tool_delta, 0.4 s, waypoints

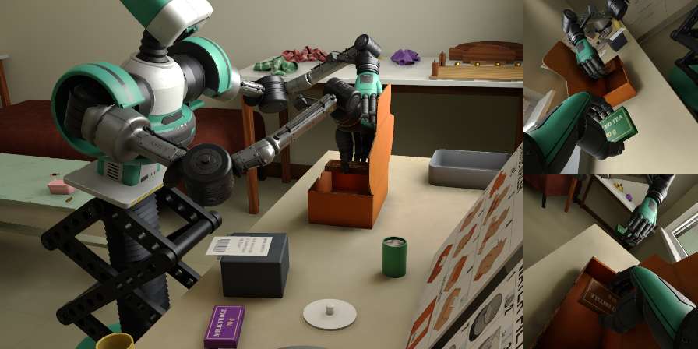R 180 456 1311, 2 100 5, 38 -5 92, 45, tips 14 14 124, 21 73 125, 4 74 125, -12 75 122, -28 69 109. L 246 429 1554, -2 100 -6, 18 6 98, 49, tips 15 -11 124, 21 -75 125, 4 -75 125, -12 -76 122, -27 -88 110. Base. Camera 1311, -2 34 94, 100 6 0

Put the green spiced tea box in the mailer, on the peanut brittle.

R501496568500500499486t502524496i500487497m500492498r500497500l500500500 L500500500500500500485t500477496i500512498m501507499r500503500l500499500 B500500500
